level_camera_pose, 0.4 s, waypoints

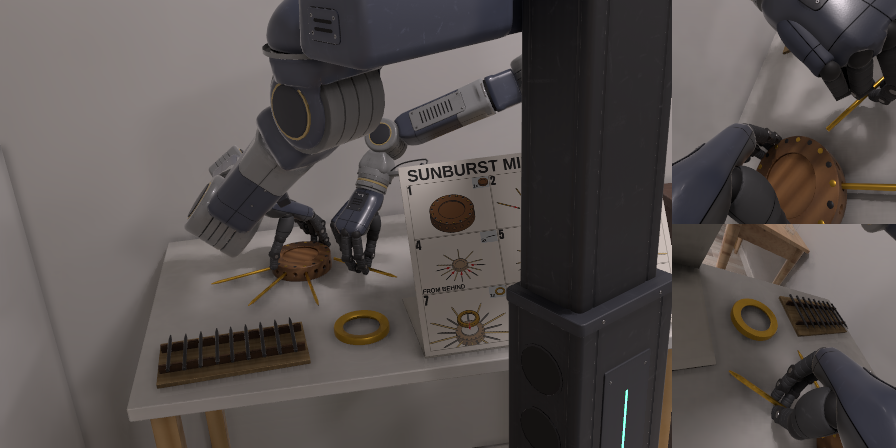R -4 639 1255, 0 100 -1, -63 0 -77, 1, tips 14 39 124, 23 56 125, 6 55 126, -10 43 56, -22 42 51. L -129 648 1346, 0 100 0, -75 0 -66, 96, tips 15 19 120, 21 -110 122, 4 -109 124, -12 -103 121, -28 -102 104. Base. Camera 1479, -4 40 91, 100 9 0
R499660564500600499437500423001t500500500i500500500m500500500r500500500l500500500 L468662586500600500425500434096t500500500i500500500m500500500r500500500l500500500 B500500500

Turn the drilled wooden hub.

R496662562500600499436500423000t501514495i499495498m500493497r500499500l501499500 Lt497490502i499513504m501507501r500503501l500499499
